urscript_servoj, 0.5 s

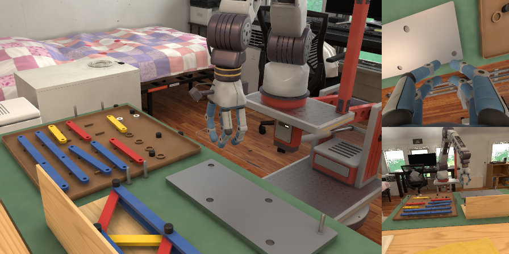R joints -23 27 106 0 47 127, 803 211 102, 0 0 -100, -24 -97 0, 17, tips 18 -16 146, 18 17 146, -18 17 146, -18 -16 146. Torso joints 291. Base. Camera 1380 802 508, -57 -71 -42, -78 62 1
servoj([-0.4063, 0.4783, 1.8423, 0.0015, 0.8244, 2.2157])
rq_move(221)
set_thumb([0.018, -0.016, 0.146])
set_index([0.018, 0.017, 0.146])
set_middle([-0.018, 0.017, 0.146])
set_ring([-0.018, -0.016, 0.146])
set_torso([0.291])
set_base([0.000, 0.000, 0.0000])

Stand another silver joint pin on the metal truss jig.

servoj([-0.2965, 0.5506, 1.7154, 0.0014, 0.8800, 1.7824])
rq_move(220)
set_middle([-0.018, 0.016, 0.146])
